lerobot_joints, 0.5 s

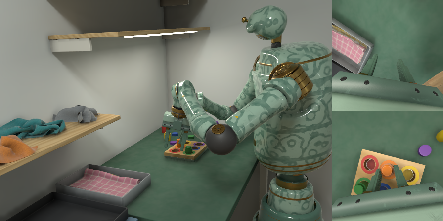R joints 31 25 -36 119 65 -124 81, 474 -158 60, 41 5 -91, 12 -99 -1, 33. L joints 65 36 -57 117 110 -136 26, 470 164 151, 21 0 -98, -98 0 -21, 51. Torso joints 311. Base. Camera 331 1336 579, 13 -96 -24, -99 -12 -5
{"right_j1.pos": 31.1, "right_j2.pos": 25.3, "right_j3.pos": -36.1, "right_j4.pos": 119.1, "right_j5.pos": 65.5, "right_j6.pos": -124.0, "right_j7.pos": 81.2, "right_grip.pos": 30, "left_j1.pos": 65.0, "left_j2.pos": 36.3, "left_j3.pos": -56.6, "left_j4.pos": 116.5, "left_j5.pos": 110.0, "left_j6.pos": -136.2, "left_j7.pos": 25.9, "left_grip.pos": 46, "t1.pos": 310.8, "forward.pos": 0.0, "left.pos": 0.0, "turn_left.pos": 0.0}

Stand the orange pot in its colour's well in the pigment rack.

{"right_j1.pos": 30.6, "right_j2.pos": 25.5, "right_j3.pos": -36.2, "right_j4.pos": 118.5, "right_j5.pos": 64.1, "right_j6.pos": -122.2, "right_j7.pos": 79.9, "right_grip.pos": 24, "left_j1.pos": 65.0, "left_j2.pos": 36.2, "left_j3.pos": -56.6, "left_j4.pos": 116.5, "left_j5.pos": 110.0, "left_j6.pos": -136.2, "left_j7.pos": 25.9, "left_grip.pos": 46, "t1.pos": 310.8, "forward.pos": 0.0, "left.pos": -0.2, "turn_left.pos": 0.0}
